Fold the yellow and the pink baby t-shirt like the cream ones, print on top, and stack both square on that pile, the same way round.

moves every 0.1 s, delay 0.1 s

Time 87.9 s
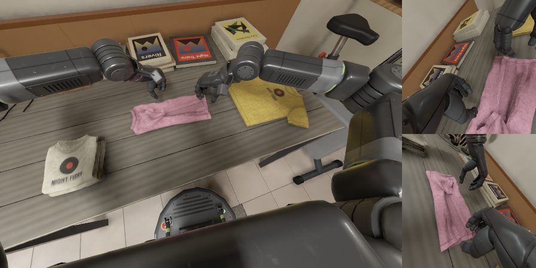C563 R508604343500600500412500548033t515523624i521571625m504571625r487571621l472574609e604551297 L462603350500600500459500409033t515477624i521429625m504429625r487429622l473427609e393541273 E488552

R502501491500482500500 L521501504500518500500
R501501490500481501500 L522501505500519500500
R501501490500480501500 L525501505500520500500
R500502491500480501500 L526502506499520500500
R499503491500480500500 L528503507499520501500
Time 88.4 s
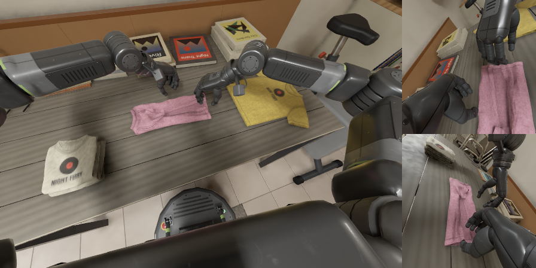C563 R509604339499600500401499517033t515523624i521571625m504571625r487571621l472574609e604553297 L473603354499600499432499427033t515477624i521429625m504429625r487429622l473427609e400545279 E488552

R499503492500481501500 L529502507500519501500
R499504492500483501500e482509512 L530503507500517501500e545517523
R499504492500485501500e481508512 L530503507500515501500
R498504493501488501500 L530503508500512501500
R498505494501491501500 L530504506500509501500
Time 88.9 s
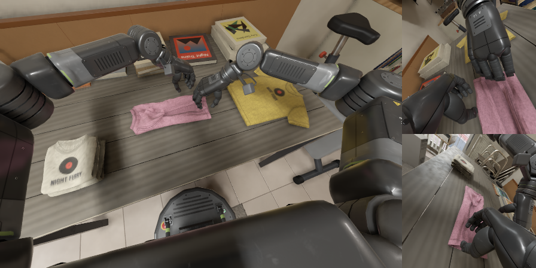C563 R508606336497600500401497490033t515523624i521571625m504571625r487571621l472574609e602555298 L487604359498600499415497448033t515477624i521429625m504429625r487429622l473427609e413548285 E488552

R498508495500494501500 L531509504500506502500
R498509496500496501500 L530511501500505502500
R498509496 L525511500
R498507497500499500500 L518508498500501501500
R498504497 L510504496
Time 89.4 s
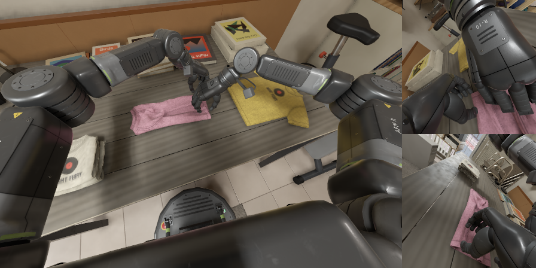C563 R507610335495600500402495481033t515523624i521571625m504571625r487571621l472574609e601558298 L501609362495600497411495455033t515477624i521429625m504429625r487429622l473427609e431552290 E488552

R499502498500500500500
L502498493501502500500
hold
L504498491
R500501499 L505500491
R500503499 L505502491
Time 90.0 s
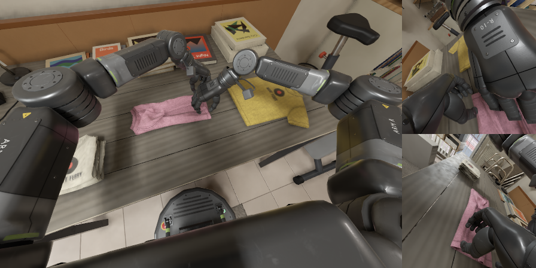C563 R507610335495600499402495481033t515523624i521571625m504571625r487571621l472574609e601558298 L501610363495600497411494455033t515477624i521429625m504429625r487429622l473427609e432553291 E488552

R500507499 L505505491
R500510499 L505507492
R500513499 L506510492
R500514498 L506511491
R500515498 L506512491
